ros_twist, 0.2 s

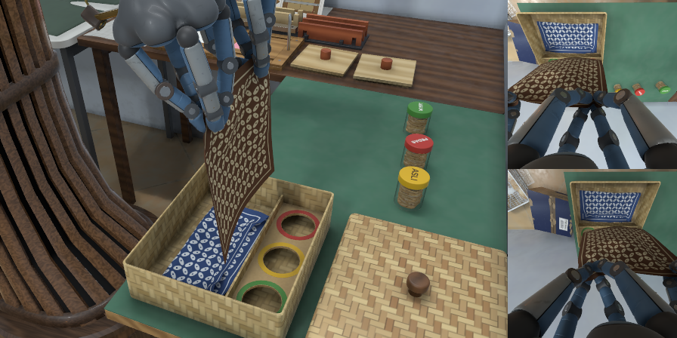R 629 -342 335, 31 -1 -95, 71 67 22, 0, tips 0 -7 182, 13 0 180, 1 12 183, -12 4 182. L 640 -173 336, 31 -1 -95, -63 75 -21, 9, tips 0 16 180, 14 1 175, 3 -12 182, -4 0 181. Base. Camera 856 -829 648, -26 76 -60, 95 32 0

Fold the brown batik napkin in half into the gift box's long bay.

right_twist: {linear: {x: -0.002, y: -0.051, z: 0.003}, angular: {x: 0.00, y: 0.00, z: 0.00}}
right_gripper: {position: 0.000}
right_thumb: {thumb_x: 0.000, thumb_y: 0.000, thumb_z: 0.000}
right_index: {index_x: 0.000, index_y: 0.000, index_z: 0.000}
right_middle: {middle_x: 0.000, middle_y: 0.000, middle_z: 0.000}
right_ring: {ring_x: 0.000, ring_y: 0.000, ring_z: 0.000}
left_twist: {linear: {x: 0.000, y: -0.054, z: -0.002}, angular: {x: 0.00, y: 0.00, z: 0.00}}
left_gripper: {position: 0.000}
left_thumb: {thumb_x: 0.000, thumb_y: 0.000, thumb_z: 0.000}
left_index: {index_x: 0.000, index_y: 0.000, index_z: 0.000}
left_middle: {middle_x: 0.000, middle_y: 0.000, middle_z: 0.000}
left_ring: {ring_x: 0.000, ring_y: 0.000, ring_z: 0.000}
cmd_vel: {linear: {x: 0.000, y: 0.000}, angular: {z: 0.00}}
